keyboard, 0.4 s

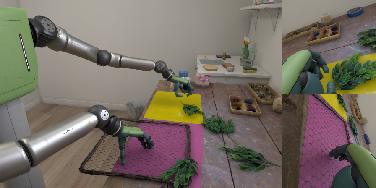R -31 474 584, 23 96 -18, 71 -5 70, 96, tips 15 -12 123, 21 102 125, 4 106 125, -13 107 122, -28 104 102. L 238 432 1004, 17 94 -28, -99 17 -3, 11, tips 17 -28 106, 18 -65 108, 7 -44 73, -10 -41 64, -22 -39 58. Camera 1293, -1 37 93, 100 2 0

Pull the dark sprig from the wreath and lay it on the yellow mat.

R> x10 index 0 -2 0 L> a19 r5 s91 i1 e3 j1 x1 ring 0 0 1
